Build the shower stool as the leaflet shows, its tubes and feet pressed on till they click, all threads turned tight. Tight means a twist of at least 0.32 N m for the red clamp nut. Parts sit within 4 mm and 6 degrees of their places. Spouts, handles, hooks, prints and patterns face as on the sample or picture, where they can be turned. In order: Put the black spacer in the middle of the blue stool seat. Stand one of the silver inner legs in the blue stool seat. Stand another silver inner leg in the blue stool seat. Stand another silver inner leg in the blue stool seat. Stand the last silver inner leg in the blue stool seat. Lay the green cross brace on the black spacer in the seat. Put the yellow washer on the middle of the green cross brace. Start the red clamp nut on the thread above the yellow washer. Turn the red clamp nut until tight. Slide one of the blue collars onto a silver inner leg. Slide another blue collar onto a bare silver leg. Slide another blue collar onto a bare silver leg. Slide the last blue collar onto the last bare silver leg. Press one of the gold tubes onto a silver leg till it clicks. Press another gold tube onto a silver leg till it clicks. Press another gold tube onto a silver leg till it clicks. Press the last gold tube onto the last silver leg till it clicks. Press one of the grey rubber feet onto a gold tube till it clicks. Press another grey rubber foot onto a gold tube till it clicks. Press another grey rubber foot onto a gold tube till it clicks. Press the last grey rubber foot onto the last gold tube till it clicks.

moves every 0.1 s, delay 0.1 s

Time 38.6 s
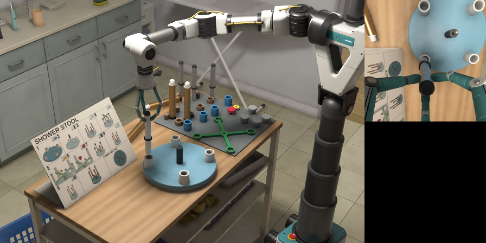C533 R461780693500600499538499408018t500486698i515509699m488508699e523708760

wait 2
R502498500
hold
R502500500
R502504501499500500500
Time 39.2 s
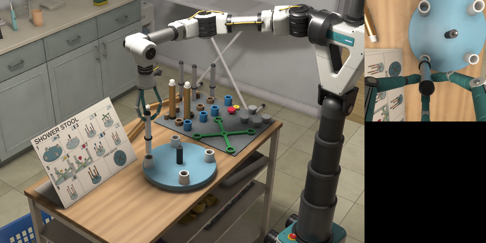C533 R461780694500600499538499408018t500486698i515509699m488508699e523708760

R502509502498501499500
R501512502497501499500
R501514501
R502516500
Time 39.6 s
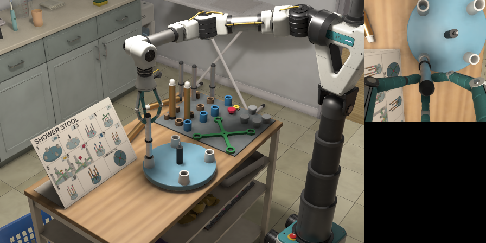C533 R461785694501600497537496407018t500486698i515509699m488508699e523710761

R502520500
R502521500
R502522500
R502520500
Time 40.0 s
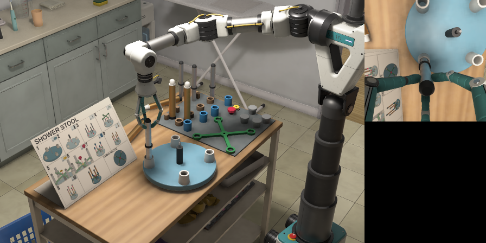C533 R461791694501600496537496407018t500486698i515509698m488508699e523712761

R502516500t501525490i462477479m536479480
R502514500t501522492i465479482m533481483
R502512500t501523492
R502509500t501524491i464478480m534480482
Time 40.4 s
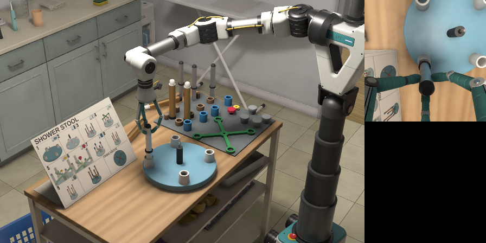C533 R461796694501600496537496407018t500486698i515509698m488508698e524714760

R502510501t501528489i459476477m539477478
R501510501t501532487i455473473m543475474
Rt500539481i452472471m547472470
hold
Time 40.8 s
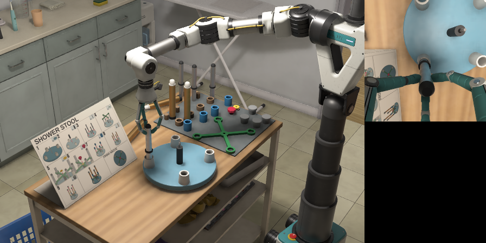C533 R461796694501600496537496407017t500486698i514509698m488508698e524715760

Ri452471470m548472469
Ri451470470m548471469
hold
R502507501
R502504501
R502501501
R502498501
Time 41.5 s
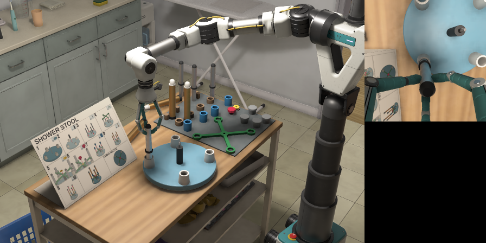C533 R461796694501600496537496407017t500487697i514510698m488508698e524715760

R502497501
hold
hold
Rt500535484i455473474m544473473
